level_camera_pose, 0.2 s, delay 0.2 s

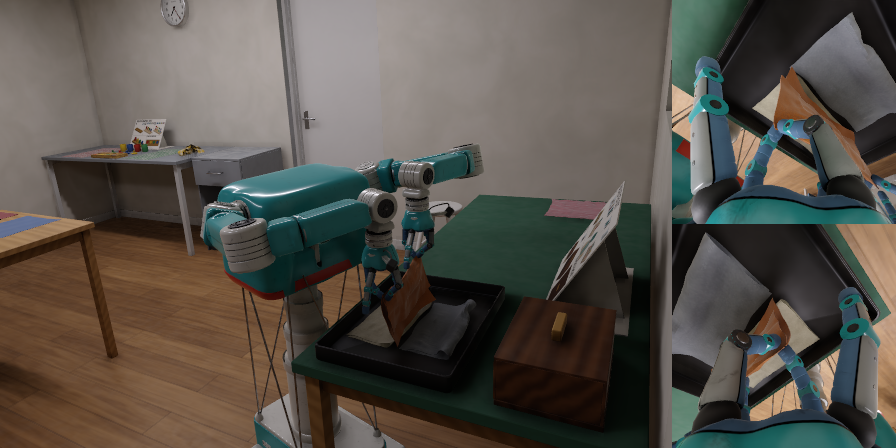R 66 507 1063, 0 100 -1, -84 1 54, 0, tips 0 -14 120, 75 0 122, 0 -1 118, -76 0 122. L 180 488 1254, 0 100 0, 85 0 -53, 0, tips 0 -1 118, 83 0 119, 0 -8 121, -76 0 122. Base. Camera 635, -2 29 96, 100 8 0
R517627516500600499416501554000t500500500i500500500m500500500r500500500 L545622563500600500585500447000t500500500i500500500m500500500r500500500 B500500500

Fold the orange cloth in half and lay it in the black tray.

R517627515t500523483m500470467 L547625563t500480481m500535464
